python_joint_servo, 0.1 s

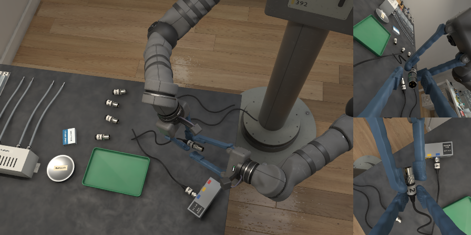R joints 55 35 -33 88 123 -141 10, 592 -248 165, 4 26 -97, 98 -18 -1, 17. L joints 61 -2 -55 44 -84 79 -58, 601 -212 171, -20 -94 -26, -71 -5 70, 40. Camera 956 -63 1167, -38 -22 -90, -37 93 -7
right.servo_j([0.955, 0.606, -0.573, 1.537, 2.146, -2.461, 0.174])
right.gripper.move(0.017)
left.servo_j([1.070, -0.036, -0.963, 0.762, -1.465, 1.374, -1.018])
left.gripper.move(0.040)

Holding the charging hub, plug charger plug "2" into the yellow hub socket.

right.gripper.move(0.000)
left.servo_j([1.074, -0.037, -0.966, 0.758, -1.467, 1.377, -1.012])
left.gripper.move(0.000)
